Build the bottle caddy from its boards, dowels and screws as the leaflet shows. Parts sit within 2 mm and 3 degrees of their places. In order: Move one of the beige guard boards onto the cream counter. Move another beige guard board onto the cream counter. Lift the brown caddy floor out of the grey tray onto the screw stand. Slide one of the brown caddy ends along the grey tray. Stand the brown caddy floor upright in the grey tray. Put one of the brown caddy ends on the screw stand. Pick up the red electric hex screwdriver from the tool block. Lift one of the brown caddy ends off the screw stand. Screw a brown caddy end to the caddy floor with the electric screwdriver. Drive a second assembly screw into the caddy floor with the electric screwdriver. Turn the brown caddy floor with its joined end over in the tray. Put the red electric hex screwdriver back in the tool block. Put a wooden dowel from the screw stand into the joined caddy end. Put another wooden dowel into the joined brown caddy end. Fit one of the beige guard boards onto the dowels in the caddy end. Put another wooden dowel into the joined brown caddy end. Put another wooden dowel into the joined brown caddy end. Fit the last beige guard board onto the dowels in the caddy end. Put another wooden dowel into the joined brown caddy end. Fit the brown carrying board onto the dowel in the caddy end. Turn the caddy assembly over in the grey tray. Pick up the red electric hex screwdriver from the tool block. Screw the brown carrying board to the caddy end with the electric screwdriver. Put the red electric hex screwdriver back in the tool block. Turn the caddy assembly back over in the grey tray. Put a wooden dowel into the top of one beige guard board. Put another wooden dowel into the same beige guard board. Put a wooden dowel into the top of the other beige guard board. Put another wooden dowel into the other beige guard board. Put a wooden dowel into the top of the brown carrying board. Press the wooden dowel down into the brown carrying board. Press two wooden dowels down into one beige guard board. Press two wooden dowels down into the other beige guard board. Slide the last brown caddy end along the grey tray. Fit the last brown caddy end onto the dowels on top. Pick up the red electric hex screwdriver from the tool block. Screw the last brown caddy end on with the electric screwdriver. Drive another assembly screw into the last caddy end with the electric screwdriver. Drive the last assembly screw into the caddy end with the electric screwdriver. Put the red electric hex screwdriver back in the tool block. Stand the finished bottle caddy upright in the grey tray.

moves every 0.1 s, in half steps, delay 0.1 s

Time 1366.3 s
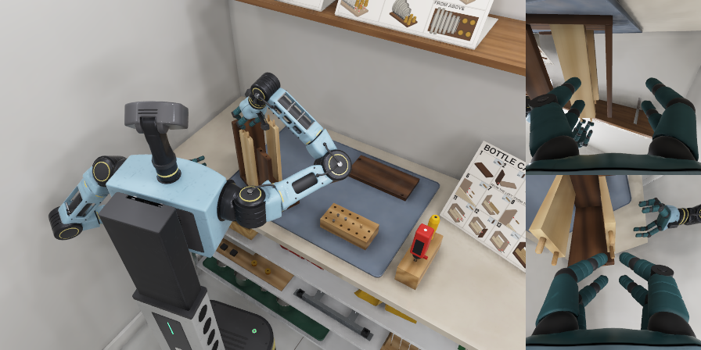C545 R471734551464584540415487449015t518485631i519516631m481516631r481484631e536736492 L429794556585500553447500585086t519551631i519449631m481449631r481551631e317782489

R516448478
R512466484i500501500
hold
hold
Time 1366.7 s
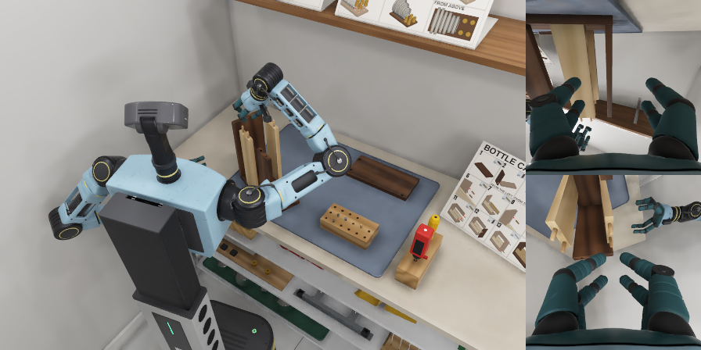C545 R474725548464584540415487449017t518483631i519517631m481517631r481483631e536732492 L429794556585500553447500585086t519551631i519449631m481449631r481551631e317782489

hold
hold
R502500498
R512504500502502498500
R530514504502504496500e514498474
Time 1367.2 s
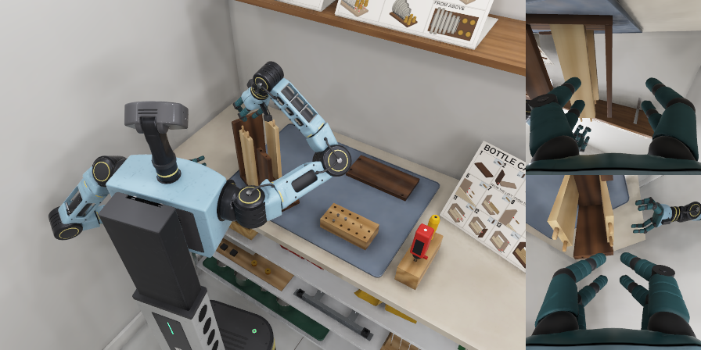C545 R474724548464584540415487449018t518483631i519517631m481517631r481483631e536732492 L429794556585500553447500585086t519551631i519449631m481449631r481551631e317782489

R556526508502506492500e524494452
R588540509500510488500e531494430
R618552505500512484500e535494408
R646562497500516482500e535498388
